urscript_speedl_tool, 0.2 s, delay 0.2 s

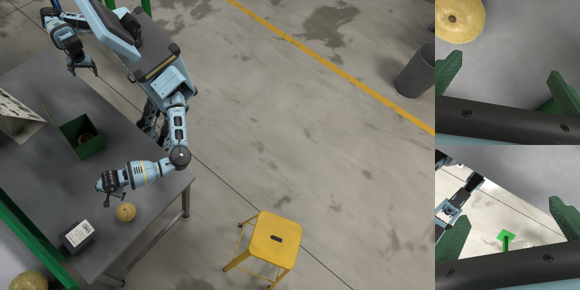R -579 1334 1094, 0 100 0, -100 0 -7, 101. L -382 1465 483, -22 98 3, -94 -22 26, 110. Base. Camera 1647, 8 88 47, 100 -9 0

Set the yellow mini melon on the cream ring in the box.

speedl(in_tool([0.000, 0.000, 0.000, 0.00, 0.00, 0.00]), a=5) # right
rq_move(20) # right
speedl(in_tool([0.057, -0.070, 0.023, 0.21, 0.05, -0.68]), a=5) # left
rq_move(0) # left
set_base([0.000, 0.000, 0.00])
